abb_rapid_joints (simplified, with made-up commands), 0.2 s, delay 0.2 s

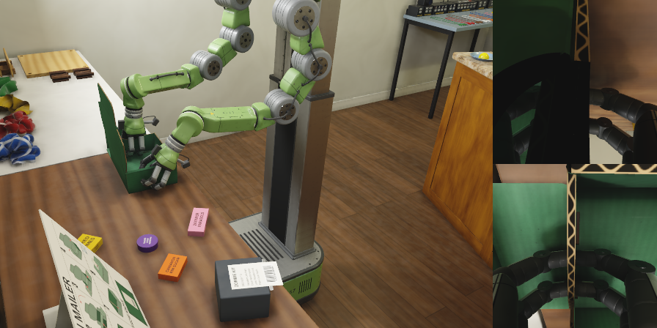R joints -13 -8 58 44 32 -105 -42, 530 -101 4, 12 0 -99, 3 100 0, 0, tips 19 -8 130, 18 5 130, -18 5 128, -18 -10 129. L joints -8 -25 47 73 15 -64 -67, 565 138 19, 64 -5 -77, 7 100 -1, 10, tips 18 10 128, 18 -16 127, -18 -15 128, -18 9 129. Torso joints 731. Base. Camera 913 1332 800, -45 -74 -50, -87 50 3
T_ROB_R: MoveAbsJ [-13.0,-8.5,58.2,43.7,31.5,-105.2,-42.3], v10, fine, tool0;
T_ROB_R: g_MoveTo 0.0;
T_ROB_R: Set_thumb [18.8,-8.0,129.6];
T_ROB_R: Set_index [18.4,4.5,129.8];
T_ROB_R: Set_middle [-18.4,5.1,128.5];
T_ROB_R: Set_ring [-18.4,-9.7,129.3];
T_ROB_L: MoveAbsJ [-8.1,-25.2,46.7,73.1,14.7,-64.3,-67.1], v10, fine, tool0;
T_ROB_L: g_MoveTo 9.9;
T_ROB_L: Set_thumb [18.1,9.8,128.2];
T_ROB_L: Set_index [18.4,-16.1,127.5];
T_ROB_L: Set_middle [-18.4,-15.4,127.9];
T_ROB_L: Set_ring [-18.4,9.5,128.9];
Set_torso [731.2];
Set_base [0.0,0.0,0.0];

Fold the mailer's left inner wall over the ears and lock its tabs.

T_ROB_R: MoveAbsJ [-13.0,-8.3,57.9,43.7,31.3,-104.8,-42.7], v20, fine, tool0;
T_ROB_R: Set_thumb [18.7,4.0,121.6];
T_ROB_R: Set_index [18.4,-14.5,116.7];
T_ROB_R: Set_middle [-18.4,-16.9,109.5];
T_ROB_R: Set_ring [-19.4,13.5,111.4];
T_ROB_L: MoveAbsJ [-9.1,-24.7,43.1,72.2,9.2,-56.4,-66.2], v80, fine, tool0;
T_ROB_L: g_MoveTo 11.6;
T_ROB_L: Set_thumb [17.9,12.5,130.1];
T_ROB_L: Set_index [18.4,-14.5,130.4];
T_ROB_L: Set_middle [-18.4,-13.5,130.2];
T_ROB_L: Set_ring [-18.4,12.2,130.1];
Set_torso [729.7];
Set_base [0.2,-0.1,0.0];
